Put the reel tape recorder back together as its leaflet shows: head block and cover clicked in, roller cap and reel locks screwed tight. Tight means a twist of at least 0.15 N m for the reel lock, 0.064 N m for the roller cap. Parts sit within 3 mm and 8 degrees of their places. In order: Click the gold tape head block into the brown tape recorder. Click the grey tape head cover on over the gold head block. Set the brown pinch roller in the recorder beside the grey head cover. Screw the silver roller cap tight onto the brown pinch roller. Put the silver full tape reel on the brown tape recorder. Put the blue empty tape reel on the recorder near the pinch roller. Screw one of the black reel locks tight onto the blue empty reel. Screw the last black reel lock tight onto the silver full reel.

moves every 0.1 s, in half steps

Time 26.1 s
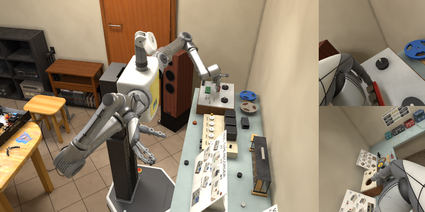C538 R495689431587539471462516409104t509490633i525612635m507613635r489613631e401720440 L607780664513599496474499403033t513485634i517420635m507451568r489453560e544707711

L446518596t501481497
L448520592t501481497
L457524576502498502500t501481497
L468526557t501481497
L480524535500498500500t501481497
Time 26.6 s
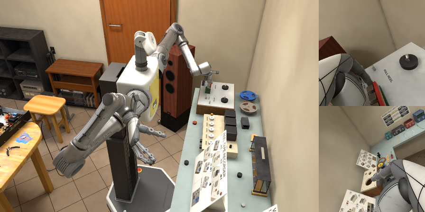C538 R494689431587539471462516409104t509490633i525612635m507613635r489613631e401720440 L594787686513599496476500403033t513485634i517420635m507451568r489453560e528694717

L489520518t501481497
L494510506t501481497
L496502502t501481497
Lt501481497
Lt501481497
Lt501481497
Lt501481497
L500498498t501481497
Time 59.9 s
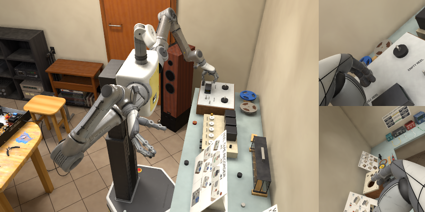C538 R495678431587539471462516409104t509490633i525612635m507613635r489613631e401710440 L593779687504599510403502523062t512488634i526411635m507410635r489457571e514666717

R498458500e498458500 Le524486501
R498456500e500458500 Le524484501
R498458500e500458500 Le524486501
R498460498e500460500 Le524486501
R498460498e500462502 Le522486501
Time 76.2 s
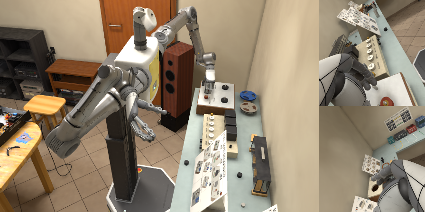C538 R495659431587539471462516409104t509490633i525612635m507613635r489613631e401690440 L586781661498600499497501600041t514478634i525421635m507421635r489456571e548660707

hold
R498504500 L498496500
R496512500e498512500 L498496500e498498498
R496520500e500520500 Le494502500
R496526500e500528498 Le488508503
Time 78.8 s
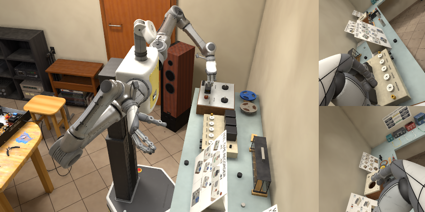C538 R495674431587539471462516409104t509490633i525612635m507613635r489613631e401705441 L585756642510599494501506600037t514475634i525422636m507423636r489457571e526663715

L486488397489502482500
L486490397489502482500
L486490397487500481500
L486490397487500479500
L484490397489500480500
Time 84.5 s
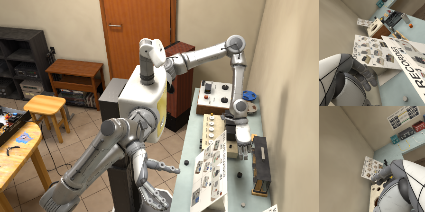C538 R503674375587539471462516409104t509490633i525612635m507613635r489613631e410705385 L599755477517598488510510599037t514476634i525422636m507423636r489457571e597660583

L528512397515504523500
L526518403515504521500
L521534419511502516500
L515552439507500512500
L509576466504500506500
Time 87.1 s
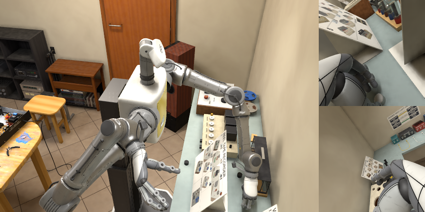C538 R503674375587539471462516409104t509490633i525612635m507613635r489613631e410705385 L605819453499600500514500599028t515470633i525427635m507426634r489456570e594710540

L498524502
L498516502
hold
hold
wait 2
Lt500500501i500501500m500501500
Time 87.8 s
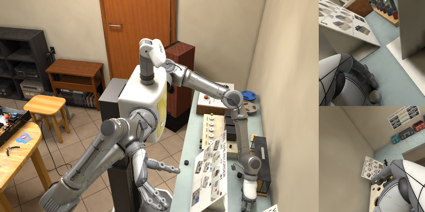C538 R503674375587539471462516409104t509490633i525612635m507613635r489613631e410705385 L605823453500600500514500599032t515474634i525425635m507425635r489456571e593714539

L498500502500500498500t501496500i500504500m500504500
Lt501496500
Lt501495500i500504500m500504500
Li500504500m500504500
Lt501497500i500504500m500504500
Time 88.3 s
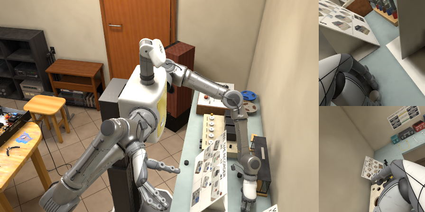C538 R503674375587539471462516409104t509490633i525612635m507613635r489613631e410705385 L605823453500600500514500599022t515469634i525431635m507430635r489456571e593714539

Lt501496500i500504500m500504500
Lt501496500i500504500m500504500
Lt500499500i500502500m500504500
Lt500501500i500499500m500504500
Lt500495498i500502499m500501499
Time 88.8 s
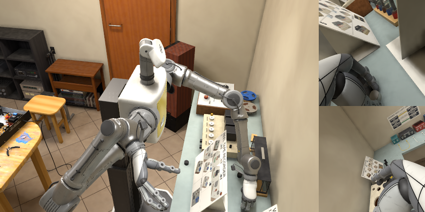C538 R503674375587539471462516409104t509490633i525612635m507613635r489613631e410705385 L605823453500600500514500599017t516468635i526434636m507435635r489456571e593714539

Lt501487496i499506498m500503498r500500498
Lt502485496i499507498m500504498r500500497
Lt501487497r500500497
L498496504t501488497i499508498m499505498r500500497
L498486504t501488497m499506498r500500497
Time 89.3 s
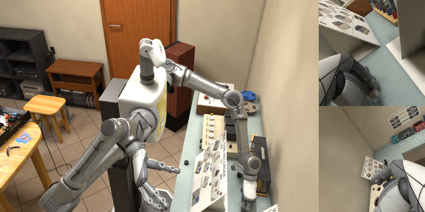C538 R503674375587539471462516409104t509490633i525612635m507613635r489613631e410705385 L605823453500600500514500599014t516464634i526434635m507435635r489456568e593714539

L500472502t501488496m500506497r500500497
L500452502t501487496r500499497
L498432502t501487496i498508497r500499497
L498414502t501486496i498509497r500499497
L498400502t501485495m499506497r500499497
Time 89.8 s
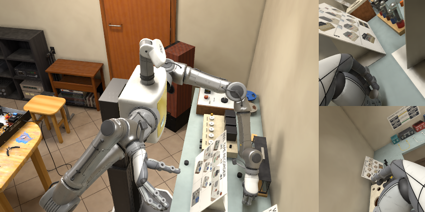C538 R503674375587539471462516409104t509490633i525612635m507613635r489613631e410705385 L605812453501600500514500599013t516464634i526434635m507436634r489455563e596701541

L498396502t501483495i498510497
L498396502500502502500t501483495m499507498r500499499
L498398504t501484495
L498398504t501484494m500507497
L498398502t501484495r500499500
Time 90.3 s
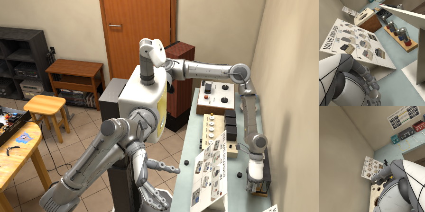C538 R503674375587539471462516409104t509490633i525612635m507613635r489613631e410705385 L605782453501600500514500599012t516464634i526434636m506436635r489454561e597676543

L500396502t501484495
L498398502t501484495
L498398504t501484494
L498398504t500484494
L498398504t500484494
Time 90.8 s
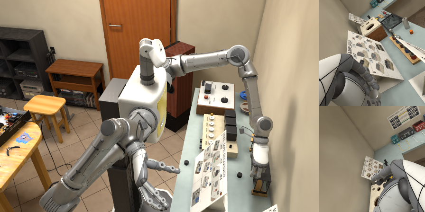C538 R503674375587539471462516409104t509490633i525612635m507613635r489613631e410705385 L605758453500600500514500599012t516464634i526434635m506436634r489453561e592652544

L498408502t500484495
L498424502t500484495e476448501
L500444502t500484495
L500464504t500484495i498510496m500506498
L498482504t500484495
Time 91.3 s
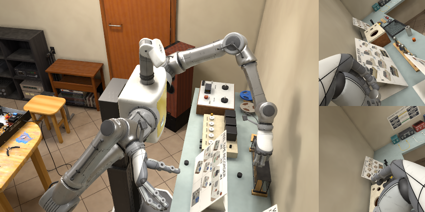C538 R503674375587539471462516409104t509490633i525612635m507613635r489613631e410705385 L605737453500600500514500599013t516464634i526435635m506437634r489453561e586638545

Lt500484495
Lt500484495
Lt500484495
Lt500484495
Lt500484495 B495506500
Lt500484495 B487517500
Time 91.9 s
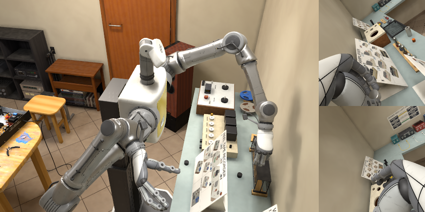C538 R503675375587539471462517409104t509490633i525612635m507613635r489613631e409705386 L605737453500600500514500599013t516464634i526435635m506437635r489453561e585638546

Lt500484495 B478529499
Lt500484495m500506497 B471539499
L493492516t500484495 B465545500
Lt500484495 B463548500
Lt500484495 B464547499
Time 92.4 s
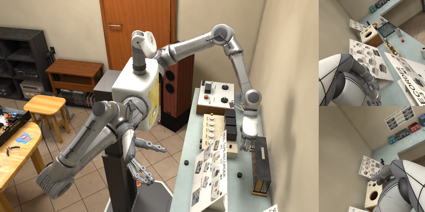C538 R492674401587539471462516409104t509490633i525612635m507613635r489613631e399704409 L594736478500600500514500599013t516464634i526435635m507437634r489453561e575637570

Lt499484495 B468542499
Lt499484495 B474534500
Lt499484495 B482524500
Lt499484495 B491512500
Lt499484495m500505498
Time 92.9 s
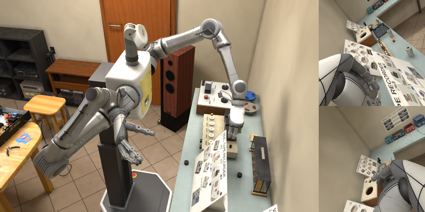C538 R483674418587539471462516409104t509490633i525612635m507613635r489613631e390705428 L585736496500600500515500599013t516465634i526435635m507437634r489453561e567638587

Lt499484495
Lt499484495
Lt499484495
Lt499484495
Lt499484495
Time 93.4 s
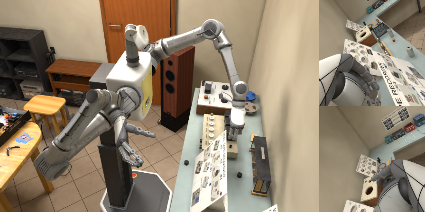C538 R484675416587539471462517409104t509490633i525612635m507613635r489613631e390705427 L586737494500600500515500599013t516465634i526435635m507437635r489453561e567638587

Lt499484495
Lt499484495
Lt499484495
Lt499484495
L498498508t499484495
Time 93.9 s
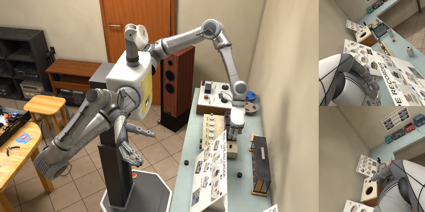C538 R484675417587539471462516409104t509490633i525612635m507613635r489613631e390705428 L586737494500600500515500599013t516465634i526435635m507437635r489453561e567638587

L497500518500496500500t499484495
L497504530500488500500t499484495i498510497
L498510548500480500500t499484495
L499514564500474500500t499484495
L499518580500468500500t499484495
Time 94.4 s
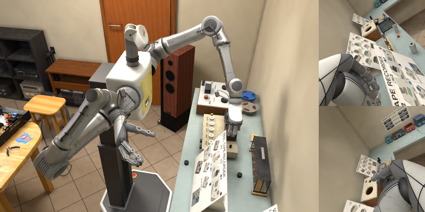C538 R484674417587539471462516409104t509490633i525612635m507613635r489613631e390705427 L586739504500600500501500600013t516464634i526435635m507436635r489453561e568636596

L499522588500466500500t499484495
L496524592500464500500t499484495
L498522592500462500500t499484495
L498522592500462500500t499484495
L498522590502464500500t498484495
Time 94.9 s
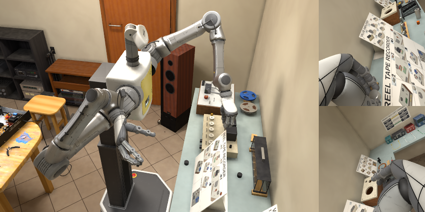C538 R484674417587539471462516409104t509490633i525612635m507613635r489613631e390705428 L586745527500600499468501595013t516464634i526435635m507436635r489453561e571640620

L496524590502464500500t498484495
L498524590502462500500t498484495e497520570
L498524590500462500500t498484495e495522568
L498524590500464500500t498484495e493526572
L498522592500464500500t498484495e489538580
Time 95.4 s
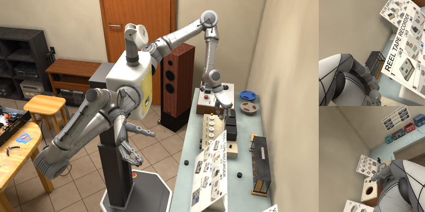C538 R484674417587539471462516409104t509490633i525612635m507613635r489613631e390705428 L585752551500600499438501578013t516464634i526435635m507436635r489453561e570646641

L498524592502464500500t498484495e487540578
L498524590502462500500t498484495e485546579
L498522590502462500500t498484495i498511496e479546577
L498524590500464500500t498484495e473538571
L498524590500464500500t498484495e469540571
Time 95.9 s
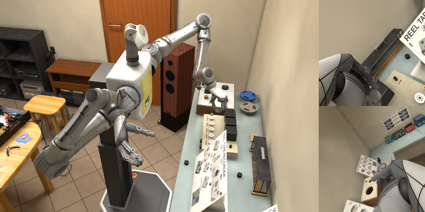C538 R484674417587539471462516409104t509490633i525612635m507613635r489613631e390705428 L585758572500600500417500555013t516465634i526435635m507436635r489453561e564658662

L498524590502462500500t498484495e467542571
L498524590502462500500t498484495e466534561
L498524590500464500500t498484495e460532558
L498522590500464500500t498484495e456530558
L498524590502462500500t498484495e460522548
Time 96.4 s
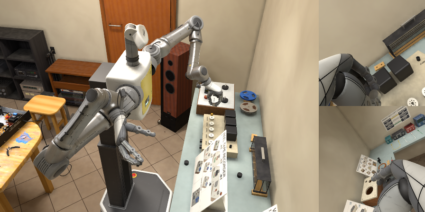C538 R484674417587539471462516409104t509490633i525612635m507613635r489613631e390705428 L585765598500600499402500521013t516465634i526435635m507437635r489453561e553668680

L498524590502462500500t498484495e460518540
L499524588500462500500t498484495e454522546
L499522588500464500500t498484495
L498522590502464500500t498484495
L498522590502462500500t498484495
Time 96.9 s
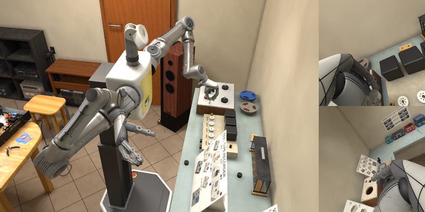C538 R484674417587539471462516409104t509490633i525612635m507613635r489613631e390705428 L585771620500600499401500490013t516465634i526435635m507437635r489453561e541672691

L499522588500462500500t498484495
L499522588500464500500t498484495
L498524590502464500500t498484495
L499524588502462500500t498484495
L499526586502462500500t498484495
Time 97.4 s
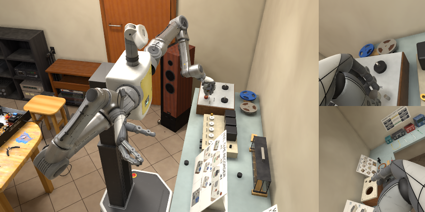C538 R484674417587539471462516409104t509490633i525612635m507613635r489613631e390705428 L585778646500600499412499453013t516465634i526435635m507437635r489453561e532673697

L499526580502466500500t498484495
L497528564500470500500t498484495
L498530546500476498500t498484495
L499526528502484498500t498484495
L498520512502490500500t498484495
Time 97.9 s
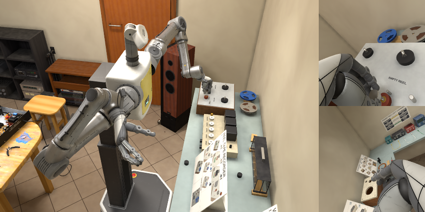C538 R484674418587539471462516409104t509490633i525612635m507613635r489613631e390705428 L585786661500600500426500433013t516465634i526435635m507437635r489453561e530675698

L498508504t498484495
Lt498484495
Lt497484495
Lt497484495
Lt497484495
Lt497484495
Lt497484495
L498498498t497484495
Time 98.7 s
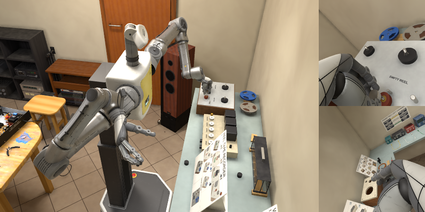C538 R484674417587539471462516409104t509490633i525612635m507613635r489613631e390705428 L585787661500600500427500432013t516465634i526435635m507437635r489453561e531675698

Lt497484495
Lt497484495
Lt497485495
Lt497485495
R498496500 L498500500t497484495
R498488500e500490500 Lt497484495e506496498
R496480500e500480500 L498500502t497485495e512490494
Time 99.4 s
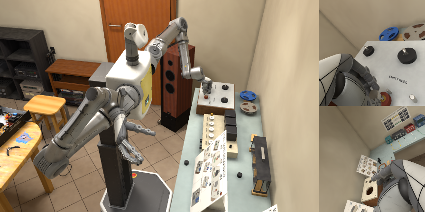C538 R484672417587539471462516409104t509490633i525612635m507613635r489613631e391704427 L584787661500600500427500432013t516465634i526435635m507437635r489453561e532675697

R496472502e500474500 Lt497485495e516488493
R498468502e500468500 Lt497485495e516488493
R498462500e498462502 Lt497485495e518484493
R496464500e498464502 Lt497485495e518486491
R496464500e500466500 Lt497485495e516488493
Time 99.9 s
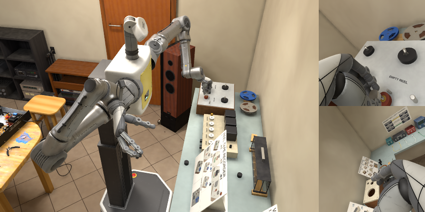C538 R484664417587539471462516409104t509490633i525612635m507613635r489613631e390695427 L585787661500600500427500432013t516465634i526435635m507437635r489453561e536672695

R496468500e500470500 L498498500t497485495e514488493
R496476500e500478502 Lt497485495e510490494
R496484502e502486500 L498496500t497485495i497511496
R498492502e500492500 Lt497485495
Re500496500 L496498500t497485495
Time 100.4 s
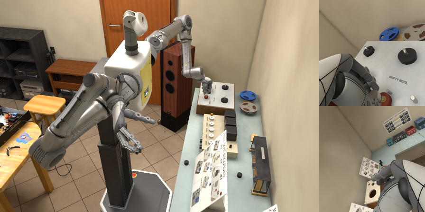C538 R484659417587539471462516409104t509490633i525612635m507613635r489613631e390690428 L585787661500600500427500432013t516465634i525435635m507437635r489453561e539670694

Lt497484495
Lt497484495
Lt497484495
Lt497484495
Lt497484495e486514509
Lt497484495e471524521
Lt496484495e469528521
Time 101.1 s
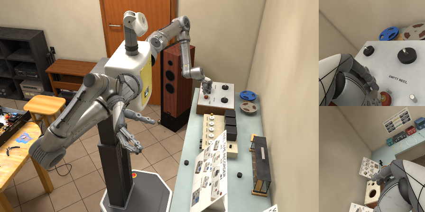C538 R484659417587539471462516409104t509490633i525612635m507613635r489613631e390690427 L584787661500600500427500431013t516465634i525435635m507437635r489453561e536672696

Lt496484495e473528519
Re500502498 Lt496484495e471528517
Lt496484495e469530515
Lt496484495e473528513
L498500500t496484495e471532513
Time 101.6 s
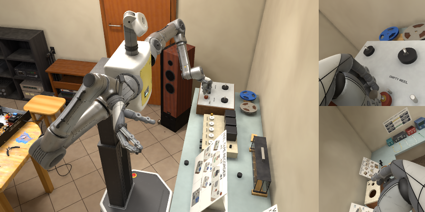C538 R484659417587539471462516409104t509490633i525612635m507613635r489613631e391690427 L584787661500600500427500432013t516465634i525435635m507437634r489453561e528680700

Lt496484495e467532515
Lt496485495e467534513
Lt496485495e470532511
Lt496484495
Lt496484495m500504498e492512502
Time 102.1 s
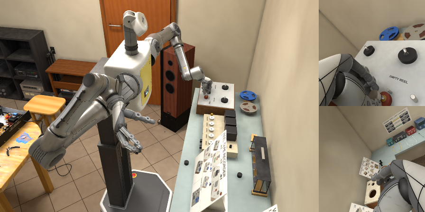C538 R484659418587539471462516409104t509490633i525612635m507613635r489613631e390690427 L584787661500600500427500432013t516465634i525435635m507437634r489453561e521687703

Lt496485495
Lt495485495
Lt495485495
Lt495485495
L502502498t495485495
L504508498t495484495
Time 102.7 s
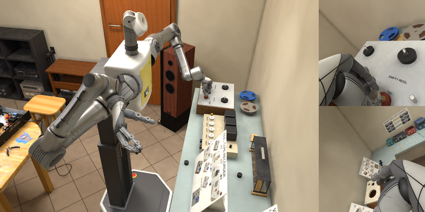C538 R484659418587539471462516409104t509490633i525612635m507613635r489613631e390690427 L585787661500600500427500432013t516465634i525435635m507437634r489453561e521688703

L504514496t495484495
L504516496t495485495
L502514498t495485495
L500510500t495484495
L498506502t495484495
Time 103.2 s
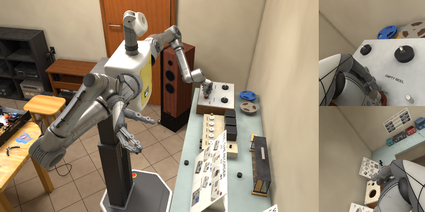C538 R484659418587539471462516409104t509490633i525612635m507613635r489613631e390690427 L586791661500600500427500432013t516465634i525435635m507437634r489453561e522692702

Lt495484495
Lt495485495
L498498500t495484495i499511496
Lt495484495
L498502500t495484495
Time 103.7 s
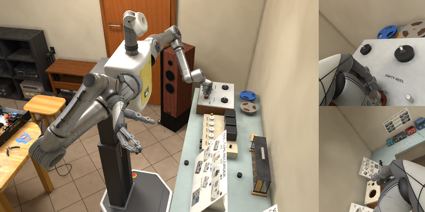C538 R484659418587539471462516409104t509490633i525612635m507613635r489613631e390690427 L586791661500600500427500432013t516465634i526436635m507436634r489453561e522692702

L498504500t495484495
Lt495484495
L500500500498504500500t495484495i498509497
L500500500498540500500t495484495
L500500500500580500500t495484495
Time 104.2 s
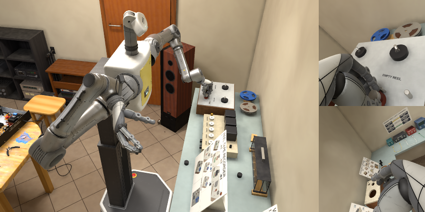C538 R484659417587539471462516409104t509490633i525612635m507613635r489613631e391690427 L586792661500600499420499440012t516465634i526437634m507437634r489453561e520691703

L500500500500602498500t495484495
L500498502498606498500t495483495
L502498500498608498500t495483495m500504499
L502498498498608500500t495483495
L500500500500608500500t495482494m500503499
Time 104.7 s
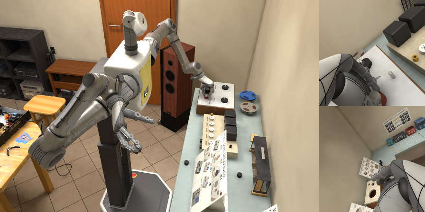C538 R484659418587539471462516409104t509490633i525612635m507613635r489613631e390690427 L586792660500600500408500540013t516466634i526438634m507437634r489453561e513681706

L500500502500606500500t495482494i498507497
L500500502500606500500t495482494
L500500502498606500500t495483495i498508497
L502500500498608500500t495484495i498509497m500504498
L502500500500608500500t495484495m500505498
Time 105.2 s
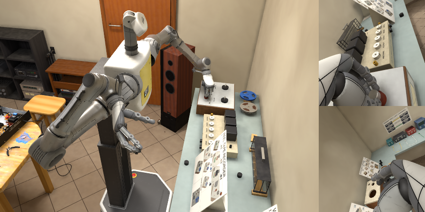C538 R484659418587539471462516409104t509490633i525612635m507613635r489613631e390690427 L586792661501600499482501598012t516465634i526436635m507436635r489453561e515694704

L502500500502606502500t495485495
L502500500502608502500t495485495
L502500498500606500500t495485495
L502500498500608500500t495485495
L500500498502608500500t495485495
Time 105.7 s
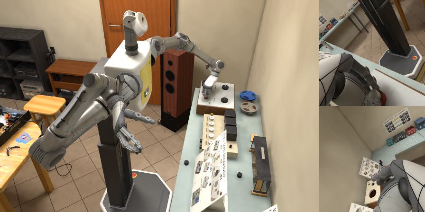C538 R484659418587539471462516409104t509490633i525612635m507613635r489613631e390690427 L586792661501600498571501570012t516464634i526436635m507436635r489453561e534701693

L500498498502608500500t495485495
L500498498502606500500t495485495
L500500498502606500500t495485495
L500498498502608500500t495485495
L500498498502608500500t495485495
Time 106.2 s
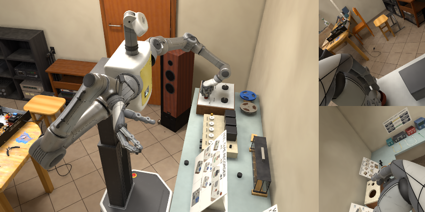C538 R484659417587539471462516409104t509490633i525612635m507613635r489613631e390690428 L586792661500600499598500480013t516465634i526436635m507436635r489453561e547699684

L500500498502608498500t495485495
L500498498500606498500t495485495
L500498500500608500500t495485495
L500498500500608500500t495485495
L500498500500608498500t495484495
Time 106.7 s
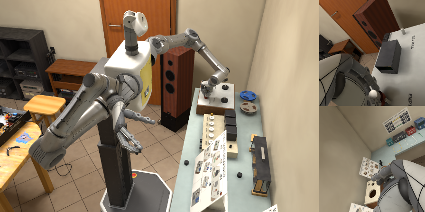C538 R484659417587539471462516409104t509490633i525612635m507613635r489613631e390690428 L586792661500600499537499407013t516465634i526437635m507436635r489453561e549691684

L498498500500606498500t495484495
L498498500500604498500t495484495
L500498500500604498500t495484495
L500498500500604500500t495484495
L498498500500600500500t495484495
